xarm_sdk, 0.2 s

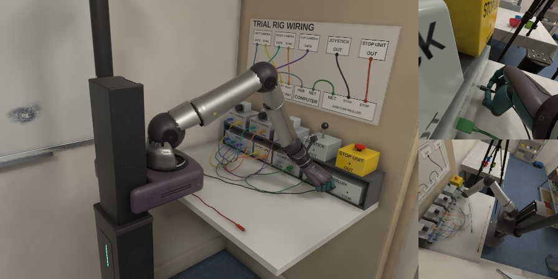R 665 -223 35, 44 -2 -90, -4 -100 0, 0, tips 17 36 106, 19 57 108, 7 45 63, -10 43 56, -22 42 51. Base. Camera -447 -806 683, 60 71 -36, 77 -64 4
arm.set_servo_cartesian([664.6, -223.4, 35.1, -180.0, -26.3, -2.2])
arm.set_gripper_position(0)
arm.move_thumb(17.2, 35.7, 105.9)
arm.move_index(18.5, 56.5, 108.0)
arm.move_middle(6.8, 44.9, 62.8)
arm.move_ring(-10.0, 43.2, 56.4)
arm.move_little(-22.0, 41.7, 51.4)
base.move(0.0, 0.0, 0.0)

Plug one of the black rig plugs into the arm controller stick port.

arm.set_servo_cartesian([669.1, -223.1, 36.3, -180.0, -26.3, -2.1])
arm.move_thumb(19.1, 46.6, 100.6)
arm.move_index(20.3, 45.7, 101.6)
arm.move_middle(6.8, 44.9, 62.7)
arm.move_ring(-10.1, 43.0, 56.5)
arm.move_little(-21.6, 41.6, 51.6)
